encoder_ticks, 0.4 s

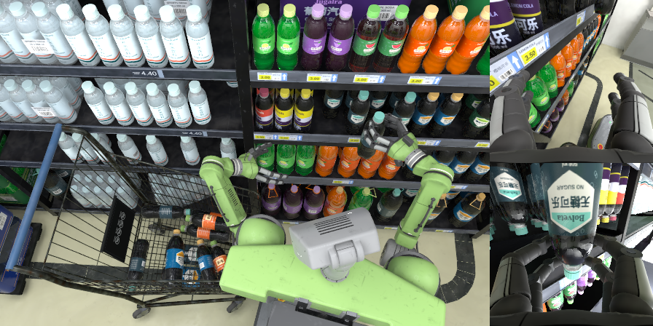R joints 10 -7 72 86 90 -94 -87, 566 -58 1266, 63 77 -5, -77 64 1, 54, tips 19 -33 146, 18 37 146, -18 22 146, -18 -19 145. L joints 44 -25 73 79 133 -147 95, 458 251 1046, 52 -74 -43, -80 -60 6, 126, tips 18 73 147, 18 -73 147, -18 -73 147, -18 73 147. Torso joints 649. Base. Camera -250 86 2432, 43 17 -88, 27 -96 -5
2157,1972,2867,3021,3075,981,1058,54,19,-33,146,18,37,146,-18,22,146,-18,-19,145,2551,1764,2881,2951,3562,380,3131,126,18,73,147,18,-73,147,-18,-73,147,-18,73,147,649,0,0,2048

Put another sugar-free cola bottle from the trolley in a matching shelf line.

2015,1934,2890,3102,2568,1090,1217,39,18,4,131,18,-14,124,-18,-23,119,-18,23,119,2707,1762,2880,2965,3463,366,3145,126,18,72,148,18,-73,147,-18,-73,146,-18,73,147,649,0,0,2048
